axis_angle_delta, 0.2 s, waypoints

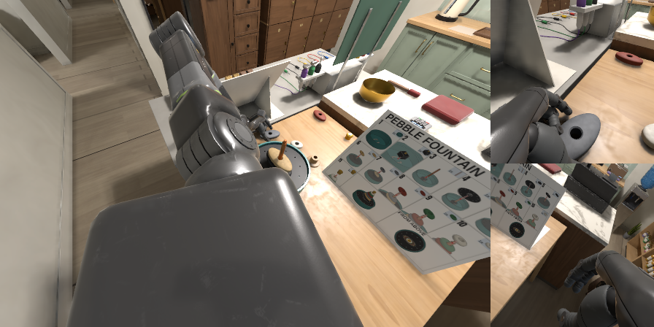R 349 -298 304, -4 13 -99, 94 33 0, 30, tips 15 24 124, 24 69 125, 6 70 125, -10 40 66, -22 40 60. L 270 582 18, 57 -29 -77, -45 -89 0, 51, tips 15 -2 125, 15 -92 126, 6 -44 74, -10 -41 66, -21 -39 60. Base. Head 75 56. Camera 8 69 602, 15 53 -83, 96 -26 0

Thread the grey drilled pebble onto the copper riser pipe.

right position: 0.0 0.0 0.0; rotation: 0.83 0.55 -0.10 0.1; gripper: 3.1; thumb: 0.0 -0.1 0.0; index: 0.0 0.0 0.0; ring: 0.0 0.0 0.0; little: 0.0 0.0 0.0
left position: 0.0 0.1 -0.2; rotation: -0.05 -0.99 0.13 0.4; gripper: 4.0; thumb: 0.0 -1.0 0.0; index: 0.0 0.5 0.0; middle: 0.0 0.0 0.0; little: 0.0 0.0 0.0
base: 0.0 0.0 0.0
